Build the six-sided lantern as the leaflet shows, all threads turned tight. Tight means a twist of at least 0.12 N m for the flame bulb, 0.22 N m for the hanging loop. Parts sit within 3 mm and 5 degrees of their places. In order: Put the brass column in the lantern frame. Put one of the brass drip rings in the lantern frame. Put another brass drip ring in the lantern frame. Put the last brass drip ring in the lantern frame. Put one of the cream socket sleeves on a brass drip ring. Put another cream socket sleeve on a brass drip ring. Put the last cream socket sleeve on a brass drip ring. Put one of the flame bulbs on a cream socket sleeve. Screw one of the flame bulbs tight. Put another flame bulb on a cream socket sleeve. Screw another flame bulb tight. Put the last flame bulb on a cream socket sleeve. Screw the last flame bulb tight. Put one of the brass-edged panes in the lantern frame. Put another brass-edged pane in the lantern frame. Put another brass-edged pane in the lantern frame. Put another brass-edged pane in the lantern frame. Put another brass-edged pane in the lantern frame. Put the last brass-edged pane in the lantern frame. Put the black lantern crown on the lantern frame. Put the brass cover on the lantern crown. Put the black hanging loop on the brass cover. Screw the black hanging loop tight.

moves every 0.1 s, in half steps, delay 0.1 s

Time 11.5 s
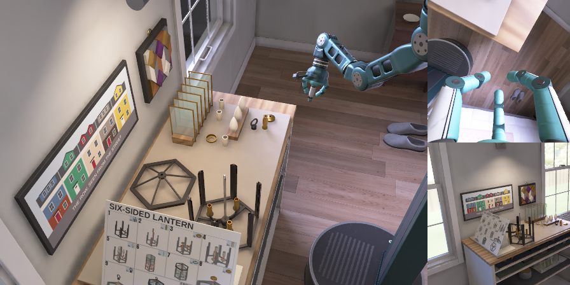C546 R599796603496599514536488592036t500474653i523513652m477513653e632734550

hold
B503500502
B513500507
B528500516
B542501524
R486506504 B552501531
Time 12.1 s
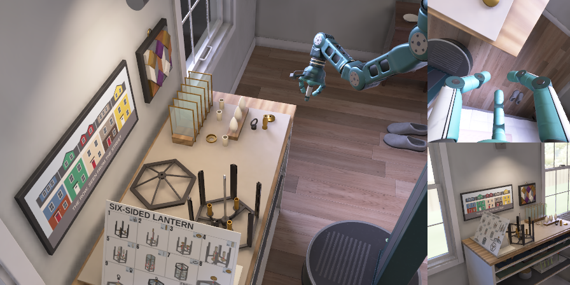C546 R590795604495599515534488593036t500474653i523513652m477513653e620734552

B557502533
B557502533
R502498496 B553502529
B544501523
B531501517
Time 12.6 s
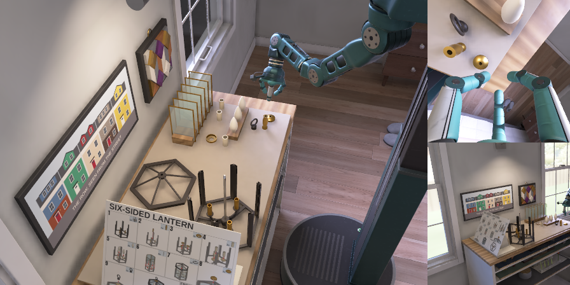C546 R548797606495599514522488597036t500474653i523513652m477513653e586734558

R508498500 B516500509
hold
hold
hold
hold
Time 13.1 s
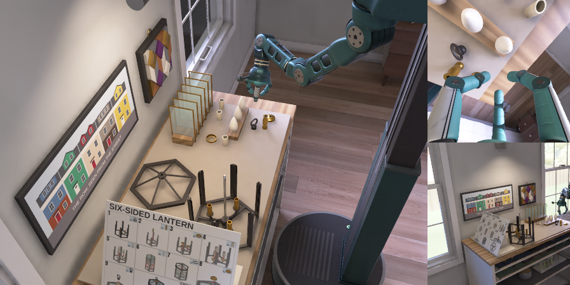C546 R541796606494599514520488597036t500474653i523513652m477513653e582734558

hold
R494502500500502500500
R500498492500510500500
R508494482498518500500
R512492468496526500500
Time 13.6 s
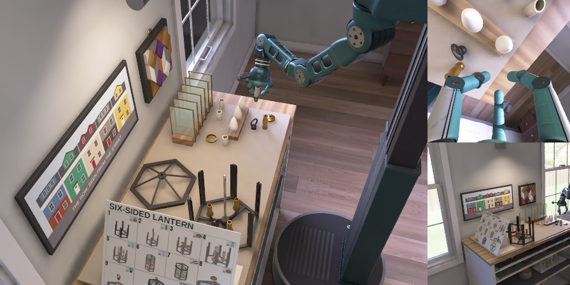C546 R541796604495599514525488596036t500474653i523513652m477513653e583736556

R512492458494534498500
R512492452494536498500
R512492450492536498500
R516496448492536498500
R520500448492538498500
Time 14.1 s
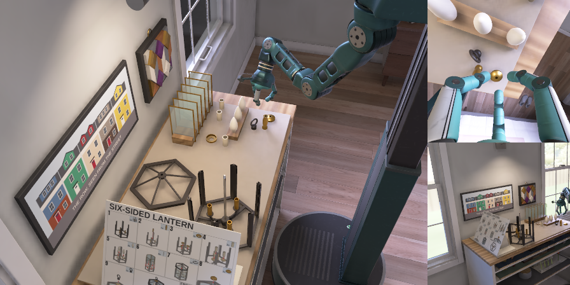C546 R545794591500600508556493582036t500474653i523513652m477513653e589743545

R518504452492536500500
R514508462492534502500
R510516478492528502500
R506522488492522502500
R502528496496512502500
